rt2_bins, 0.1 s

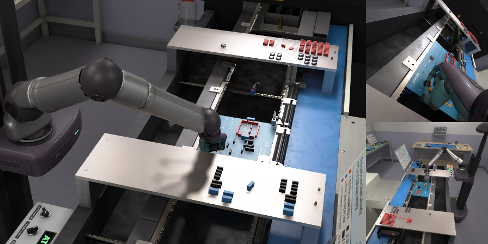R 546 196 164, 1 -4 -100, -6 100 -4, 7, tips 18 31 106, 18 62 108, 6 45 64, -10 42 57, -22 41 52. Base. Camera 826 -1076 1196, -22 79 -57, 96 28 1

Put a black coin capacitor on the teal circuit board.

0 128 128 126 130 126 130 255 128 128 128 128 128 128 128 128 128 128 128 128 128 128 128 128 128 128
